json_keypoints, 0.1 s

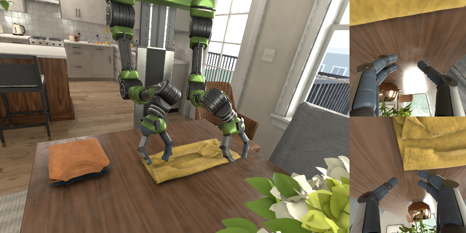R 663 -93 84, 41 13 -90, -24 97 2, 42, tips 0 -30 146, 12 29 147, -12 29 146. L 689 212 89, 45 14 -88, -7 99 12, 41, tips 0 30 146, 12 -29 146, -12 -29 147. Base. Camera 1158 -210 465, -87 28 -39, 26 96 12
{"right": {"points": [614.0, -108.4, 192.4, 670.7, -123.2, 83.2, 655.6, -63.5, 84.7], "thumb": [0.0, -29.7, 145.7], "index": [11.5, 29.2, 146.6], "middle": [-11.5, 28.8, 146.3]}, "left": {"points": [634.8, 196.0, 194.6, 686.6, 242.6, 92.2, 690.9, 181.9, 85.1], "thumb": [0.0, 29.5, 145.6], "index": [11.5, -28.8, 146.3], "middle": [-11.5, -28.9, 147.0]}, "base": [0.0, 0.0, 0.000]}

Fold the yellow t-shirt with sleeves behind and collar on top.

{"right": {"points": [605.1, -113.2, 189.3, 662.7, -126.7, 80.5, 657.5, -65.5, 87.7], "thumb": [0.0, -29.8, 145.7], "index": [11.5, 29.1, 147.1], "middle": [-11.5, 28.9, 146.3]}, "left": {"points": [629.5, 186.7, 191.2, 683.0, 235.0, 90.4, 697.6, 174.9, 88.3], "thumb": [0.0, 30.2, 145.7], "index": [11.5, -28.9, 146.2], "middle": [-11.5, -29.2, 147.1]}}
